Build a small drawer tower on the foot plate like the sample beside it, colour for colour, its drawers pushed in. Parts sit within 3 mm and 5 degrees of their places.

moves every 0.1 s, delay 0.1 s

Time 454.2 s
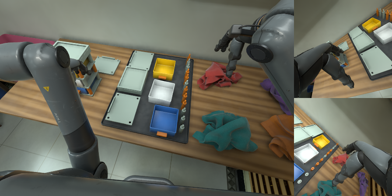C555 R561576340500600500507500600096t517487622i529606624m506607625r482607621e610586266 L440597332500600500493500400096t517513622i529394623m506393625r482393621e457619260 E505556

hold
B495500498
B482500493
B467500486
B459501483
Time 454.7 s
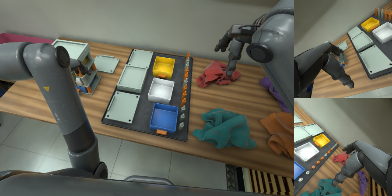C556 R561577339500600499507501600096t517487622i529606623m506607625r482607621e610586264 L440597331500600500493500400096t517513622i529394623m506393625r482393621e457618258 E505556

B463501484
B477500491
hold
B501500505
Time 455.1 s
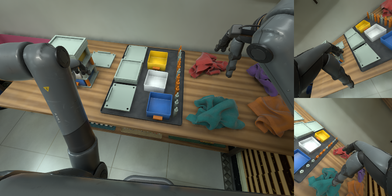C555 R561576340500600501507499600096t517487622i529606623m506607625r482607621e610586268 L440596333500600501493501400096t517513622i529394623m506393625r482393621e457619262 E505556

B501500507
hold
B500500503
B500500502
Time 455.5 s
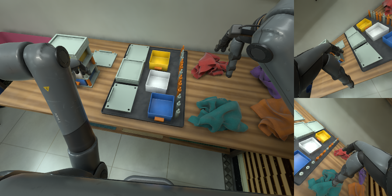C555 R561576340500600500507500600096t517487622i529606623m506607625r482607621e610586267 L440596332500600501493501400096t517513622i529394623m506393625r482393621e457619261 E505556

B500500504
B500500506
B500500508
B500500509
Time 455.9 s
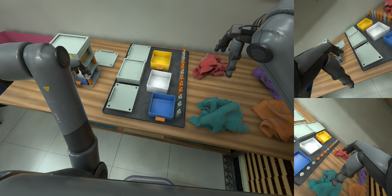C555 R561576340500600500507500600096t517487622i529606623m506607625r482607621e610586266 L440597332500600500493500400096t517513622i529394623m506393625r482393621e457618260 E505556

B500500509
B500500511
B500500512
B500500514
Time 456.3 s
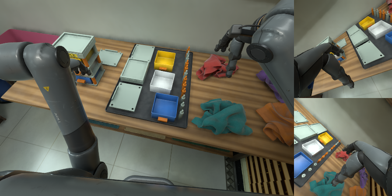C555 R561576340500600500507500600096t517487622i529606623m506607625r482607621e610586266 L440597332500600500493500400096t517513622i529394623m506393625r482393621e457618260 E505556

B500500514
B500500515
B500500515
B500500516
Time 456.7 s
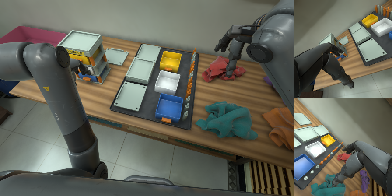C555 R561576340500600500507500600096t517487622i529606623m506607625r482607621e610586266 L440597332500600500493500400096t517513622i529394623m506393625r482393621e457619260 E505556

B500500517
B500500518
B500500518
B500500518
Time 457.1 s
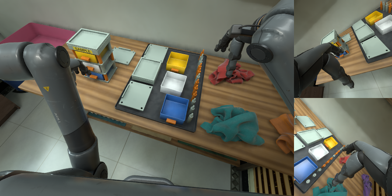C555 R561576340500600500507500600096t517487622i529606623m506607625r482607621e610586266 L440597332500600500493500400096t517513622i529394623m506393625r482393621e457619260 E505556

B500500517
B500500517
B500500517
B500500517
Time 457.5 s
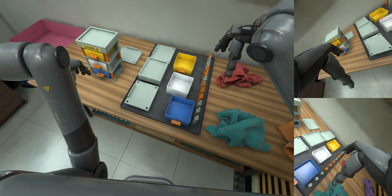C555 R561576340500600500507500600096t517487622i529606623m506607625r482607621e610586266 L440597332500600500493500400096t517513622i529394623m506393625r482393621e457619260 E505556

B500500516
B500500515
B500500514
B500500514
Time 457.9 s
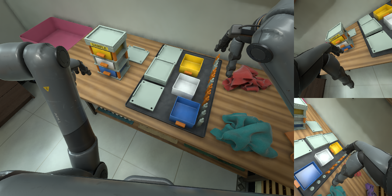C555 R561576340500600500507500600096t517487622i529606623m506607625r482607621e610586266 L440597332500600500493500400096t517513622i529394623m506393625r482393621e457619260 E505556

B500500513
B500500511
B500500510
B500500509
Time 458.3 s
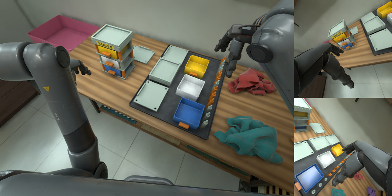C555 R561576340500600500507500600096t517487622i529606623m506607625r482607621e610586266 L440597332500600500493500400096t517513622i529394623m506393625r482393621e457619260 E505556

B500500508
B500500506
B500500504
B500500503
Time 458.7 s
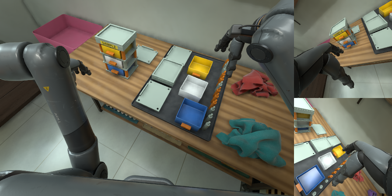C555 R561576340500600500507500600096t517487622i529606623m506607625r482607621e610586266 L440597332500600500493500400096t517513622i529394623m506393625r482393621e457619260 E505556

hold
hold
hold
hold
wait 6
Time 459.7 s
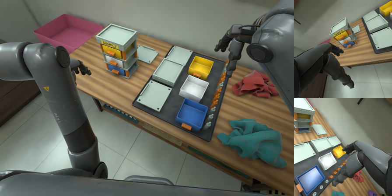C555 R561576340500600500507500600096t517487622i529606623m506607625r482607621e610586266 L440597332500600500493500400096t517513622i529394623m506393625r482393621e457619260 E505556

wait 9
Rr500498500
Rr502475501
Rr505445485
Rr505440460
Rr503459446
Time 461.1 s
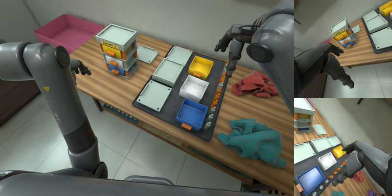C555 R561576340500600500507500600096t517487622i529606623m506607625r486567616e610586266 L440597332500600500493500400096t517513622i529394623m506393625r482393621e457619260 E505556

Rr501485463
hold
Rr500500495
R501502501500499500500t500503501i500497501m500497500r500501496
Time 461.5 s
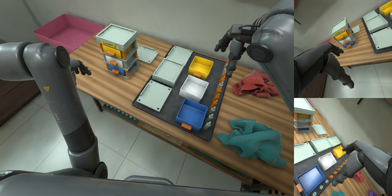C555 R561576340500600500507500600096t517487622i529606623m506607625r487540570e610586266 L440597332500600500493500400096t517513622i529394623m506393625r482393621e457619260 E505556

R507510505500495500500t500508502i499492501m500491500
R513519510500490500500t500512502i499489501m500488500
R518525514500487500500t500510501i499488500m500488500
R520527516500484500500t500511500i499489500m500488500
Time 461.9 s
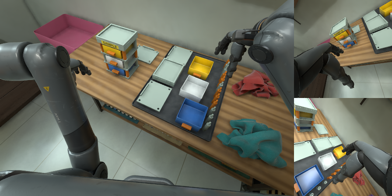C555 R565582343500600500496500600084t517496624i528596625m506597625r487541567e611588260 L440597332500600500493500400096t517513622i529394623m506393625r482393621e457619260 E505556

R519527516500483500500t500510500i499488500m500488500
R518527515501483500500t500510500i499488500m500488500
R518526515501483500500t500511500i499489500m500488500
R518525514500483500500t500510500i499494500m500489500
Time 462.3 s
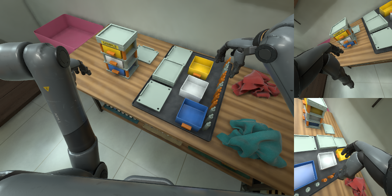C555 R573594350500600500471500596058t517508624i527582625m506583625r487541567e612590255 L440597332500600500493500400096t517513622i529394623m506393625r482393621e457619260 E505556

R518524514500483500500t500509500i500495500m500495500
R517524514501483500500t500499500i500498500m500499500
R517525514501483500500t500508499i499492499m500495499r500500499
R517525514500483500500t500501500i500498500m500498500r500499500
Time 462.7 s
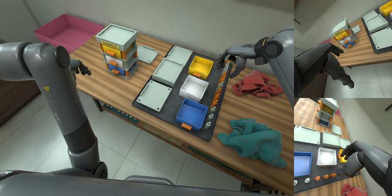C555 R581605356500600500447500585044t517515624i526576625m506576625r487541567e612590256 L440597332500600500493500400096t517513622i529394623m506393625r482393621e457619260 E505556

R517525514500483500500t500506499i500497499m500497499
R518525514500483499500t501516497i499493499m500493498r500500498
R518527514500482499500t500501500i500501500m500501500r500501500
R518528515501483500500
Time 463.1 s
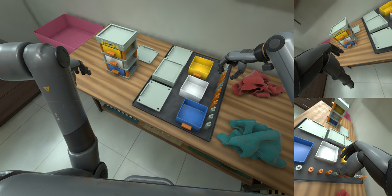C555 R589616363500600499427500568026t517527622i526569624m506569623r487540566e610588264 L440597332500600500493500400096t517513622i529394623m506393625r482393621e457619260 E505556

R516527513501485500500r500500501
R513525510500487500500
R508521506500491499500
R504515503500494499500t500499500
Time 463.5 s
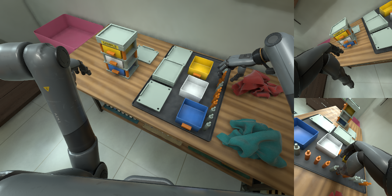C555 R595628368499600500414500551037t517520624i526573624m506573624r487541566e606586272 L440597332500600500493500400096t517513622i529394623m506393625r482393621e457619260 E505556

R501507501
hold
hold
hold
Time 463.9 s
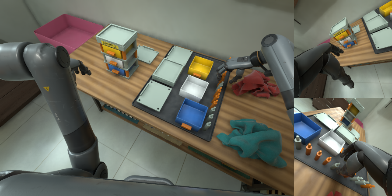C555 R595631369500600500412500547037t517520624i526573624m506573624r487540566e606586273 L440597332500600500493500400096t517513622i529394623m506393625r482393621e457619260 E505556

hold
R499512500500499500500t500504500i500497500m500497500
R498523500t500509500i499492500m500492500
R498526500t500512500i499489500m500489500
R500522500t500512500i499489500m500489500
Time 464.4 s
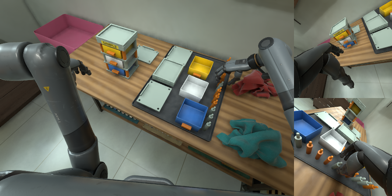C555 R595637369500600499411500546027t517525624i525569625m506569624r487540566e604588274 L440597332500600500493500400096t517513622i529394623m506393625r482393621e457619260 E505556

R500514500t500502499i500498500m500499500
R500507500t501513496i500494498m500494498r500500499
Rt500504498i500497499m500498499r500499500
Rt502516495i499491498m500491497r500500498
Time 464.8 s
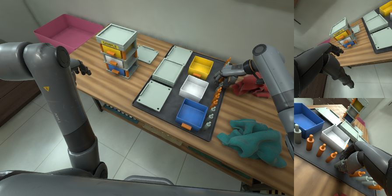C555 R595643369500600500411500546011t517534622i525562624m506562624r487540566e603589274 L440597332500600500493500400096t517513622i529394623m506393625r482393621e457619260 E505556

Rt503526489i499485495m500486494r500500497
Rt504531486i499484494m500485493
R500497500r500500497
R500493500t504529487m500485493r500500497
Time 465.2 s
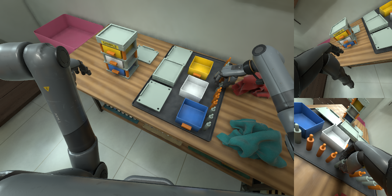C555 R595643369500600500411500546008t517536622i525560624m506561624r487540563e603589274 L440597332500600500493500400096t517513622i529394623m506393625r482393621e457619260 E505556

R500490500i499484494
R500490500r500500497
R500494500
Rr500501497
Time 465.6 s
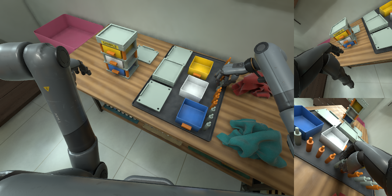C555 R595639369500600500411500546008t517536622i525560624m506561624r487540560e604588274 L440597332500600500493500400096t517513622i529394623m506393625r482393621e457619260 E505556

R500499500
hold
Rt504528487r500501499
hold
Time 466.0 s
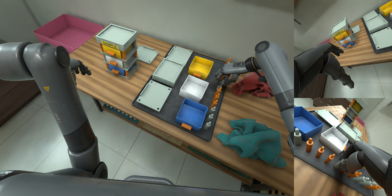C555 R595639369500600500411500546008t517536622i525560624m506561624r487542557e604588274 L440597332500600500493500400096t517513622i529394623m506393625r482393621e457619260 E505556

hold
R500489499500501500500
R499476498500503500500
R499463495500506500500
R498455491500508500500
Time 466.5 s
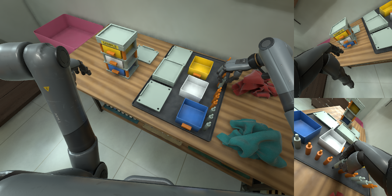C555 R595629368500600500414500551008t517536622i525560624m506561624r487542557e606587271 L440597332500600500493500400096t517513622i529394623m506393625r482393621e457618260 E505556

R497450489500510500500
R496449488500512500500
R497448487500512500500
R497448487500512500500
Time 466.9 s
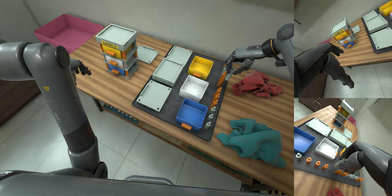C555 R594607362501600500424500565008t517536622i525560624m506561624r487542557e613584264 L440597332500600500493500400096t517513622i529394623m506393625r482393621e457619260 E505556

R496448488500512501500
R496448488499512501500
R497449488499512500500
R497451488500511500500
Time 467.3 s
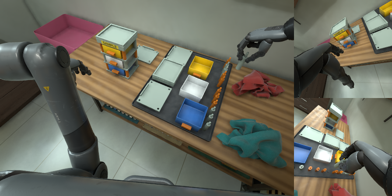C555 R592584357501600500437501578008t517536622i525560624m506561624r487542557e617578262 L440597332500600500493500400096t517513622i529394623m506393625r482393621e457619260 E505556

R497459490500508501500
R498468492500506501500
R499482496
R500494499
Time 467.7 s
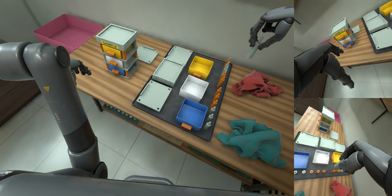C555 R592570353500600500445500583008t517536622i525560624m506561624r487542557e619573263 L440597332500600500493500400096t517513622i529394623m506393625r482393621e457619260 E505556

R500500500
hold
hold
B500500494
B500500484
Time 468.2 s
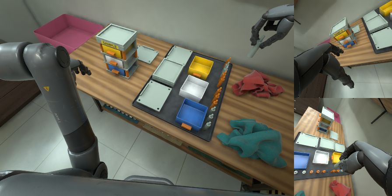C555 R592570353500600500445500583008t517536622i525560624m506561624r487542557e619573263 L440597332500600500493500400096t517513622i529394623m506393625r482393621e457619260 E505556

B500500471
R502500499 B500500459
L502499500 B500500449
R502500499 B500500441
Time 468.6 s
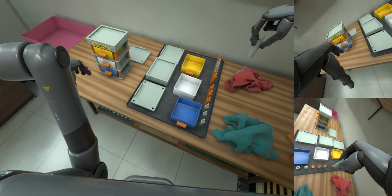C555 R592570353500600500445500583008t517536622i525560624m506561624r487542557e620573260 L440597332500600500493500400096t517513622i529394623m506393625r482393621e458618261 E505556

R501500499 L501500500 B500500435
B500500429
R500500499 B500500425
B500500422
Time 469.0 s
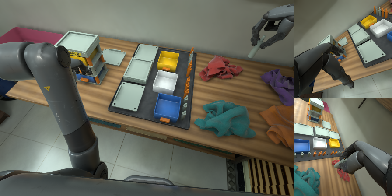C555 R592570353500600500445500583008t517536622i525560624m506561624r487542557e620573259 L441597332500600500493500400096t517513622i529394623m506393625r482393621e459618261 E505556

B500500421
B500500423
B500500426
B500500431
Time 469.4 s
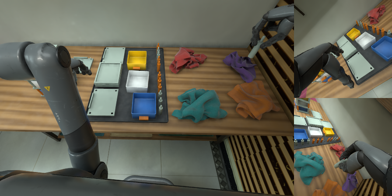C555 R592570353500600500445500583008t517536622i525560624m506561624r487542557e620573259 L441597332500600500493500400096t517513622i529394623m506393625r482393621e458618261 E505556

B500500438
B500500446
B500500456
B500500466
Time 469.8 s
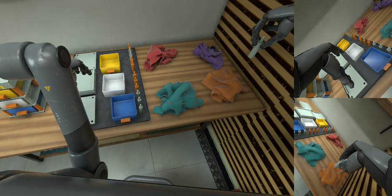C555 R592570353500600500445500583008t517536622i525560624m506561624r487542557e619573261 L440597332500600500493500400096t517513622i529394623m506393625r482393621e458618261 E505556

R498499501 B500500477
L498500499 B500500489
R498500501 B496500502
B486500518
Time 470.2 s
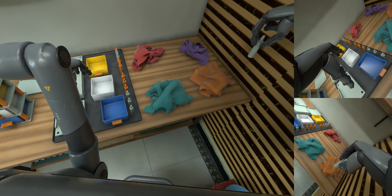C555 R592570353500600500445500583008t517536622i525560624m506561624r487542557e618573263 L440597332500600500493500400096t517513622i529394623m506393625r482393621e457619260 E505556

B473499535
R497497496500500499500 L498498496 B461498551
L496498495 B452497561
R498497497 B447497566
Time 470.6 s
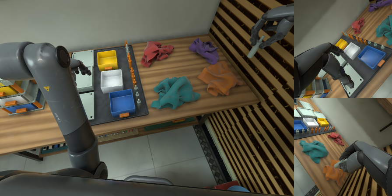C556 R591571353500600499445501583008t517536622i525560624m506561624r487542557e617573263 L440597332500600500493500400096t517513622i529394623m506393625r482393621e456618256 E505556

B446496567
B447497565
B452497557
L501500500 B460498546
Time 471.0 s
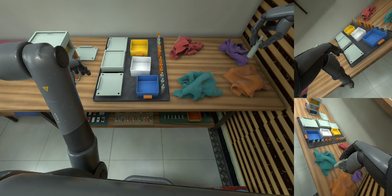C555 R591570354501600499445501583008t517536622i525560624m506561624r487542557e618573263 L440597332500600500493500400096t517513622i529394623m506393625r482393621e456619257 E505556

B472499534
L502501503 B485499517
R503503504 B496499506
R503503503 L503501504 B502499506
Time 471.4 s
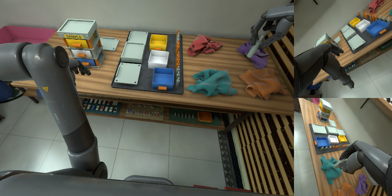C555 R591570354501600500445500583008t517536622i525560624m506561624r487542557e619573264 L440597332500600501492501400096t517513622i529394623m506393625r482393621e458619261 E505556

Rt504527488i499483493m500484492r500501500 B505500514
B506500524
R497498500 L497500499 B507500532
B508500538
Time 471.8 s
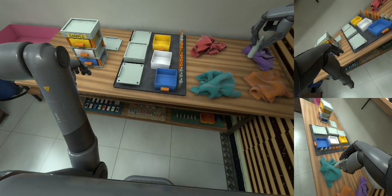C555 R591570353500600500445500583008t517536622i525560624m506561624r486543557e618573265 L440596332500600500493500400096t517513622i529394623m506393625r482393621e456619260 E505556

B509500543
R500501501 B511500549
B513500555
B514500561
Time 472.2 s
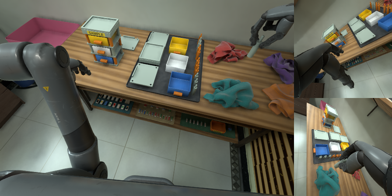C555 R591570354500600500445500583008t517536622i525560624m506561624r486543557e617573267 L440596332500600500493500400096t517513622i529394623m506393625r482393621e456619260 E505556

L498501500 B515501566
B516501572
B517501576
R499499501 B518501578
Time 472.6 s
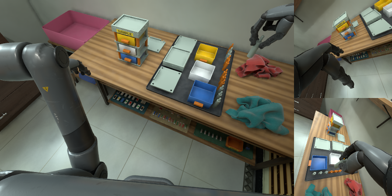C555 R591570354500600500445501583008t517536622i525560624m506561624r486543557e617573267 L440597332500600500493500400096t517513622i529394623m506393625r482393621e456619260 E505556

Le504499501 B519501581
R499500500 B519501584
B520502587
B520502588
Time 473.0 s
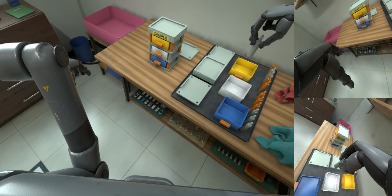C555 R591570354500600499445501583008t517536622i525560624m506561624r486543557e617573268 L440597332500600500493500400096t517513622i529394623m506393625r482393621e457618260 E505556

B520502586
B520502585
B519502584
B519502582
